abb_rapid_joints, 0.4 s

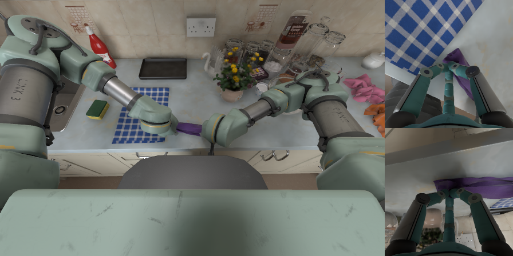R joints 76 23 -107 138 82 -122 109, 383 -78 949, 47 0 -88, 56 78 29, 1, tips 0 -8 146, 8 6 146, -6 6 146. L joints 95 21 -128 134 -162 88 86, 405 99 943, 41 -1 -91, 88 -26 40, 0, tips 0 5 147, 1 -5 145, -10 -5 146. Torso joints 464. Base. Head 0 60. Camera 93 0 1483, 50 0 -87, 0 -100 0
T_ROB_R: MoveAbsJ [75.7,23.0,-107.1,138.1,81.9,-122.4,108.5], vmax, fine, tool0;
T_ROB_R: g_MoveTo 1.3;
T_ROB_R: Set_thumb [0.0,-7.5,146.3];
T_ROB_R: Set_index [8.0,5.8,146.3];
T_ROB_R: Set_middle [-6.4,5.6,146.4];
T_ROB_L: MoveAbsJ [95.4,20.7,-127.8,134.3,-161.6,88.3,85.6], vmax, fine, tool0;
T_ROB_L: g_MoveTo 0.0;
T_ROB_L: Set_thumb [0.0,5.4,146.8];
T_ROB_L: Set_index [0.7,-4.9,145.4];
T_ROB_L: Set_middle [-9.7,-5.1,146.3];
Set_torso [464.2];
Set_base [0.0,0.0,0.0];
Set_head [0.1,60.1];

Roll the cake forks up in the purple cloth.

T_ROB_R: MoveAbsJ [73.7,22.0,-109.7,138.8,79.1,-125.4,112.3], vmax, fine, tool0;
T_ROB_R: g_MoveTo 46.9;
T_ROB_R: Set_thumb [0.0,25.2,120.7];
T_ROB_R: Set_index [-29.8,-16.9,107.5];
T_ROB_R: Set_middle [30.1,-17.8,106.8];
T_ROB_L: MoveAbsJ [94.7,20.0,-129.5,134.4,-163.3,88.2,87.4], vmax, fine, tool0;
T_ROB_L: g_MoveTo 24.4;
T_ROB_L: Set_thumb [0.0,-16.1,133.0];
T_ROB_L: Set_index [-21.4,12.1,124.8];
T_ROB_L: Set_middle [16.4,9.8,126.8];
